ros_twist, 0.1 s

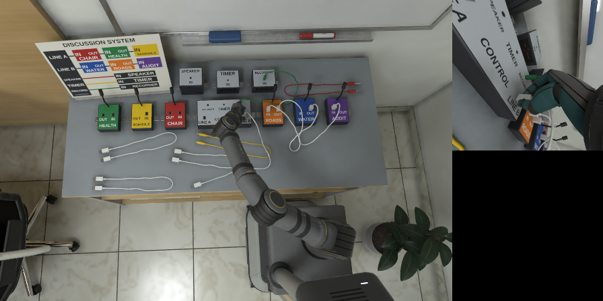R 540 261 66, -1 -48 -88, 100 -2 -1, 2, tips 13 30 104, 13 51 105, 5 38 53. Base. Camera 113 365 1280, 23 -2 -97, -4 -100 2

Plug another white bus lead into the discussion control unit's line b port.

twist: {linear: {x: 0.000, y: 0.000, z: 0.000}, angular: {x: 0.00, y: 0.00, z: 0.00}}
gripper: {position: 0.000}
thumb: {thumb_x: -0.042, thumb_y: -0.192, thumb_z: 0.128}
index: {index_x: -0.051, index_y: 0.201, index_z: 0.141}
middle: {middle_x: 0.000, middle_y: 0.000, middle_z: 0.000}
cmd_vel: {linear: {x: 0.000, y: 0.000}, angular: {z: 0.00}}
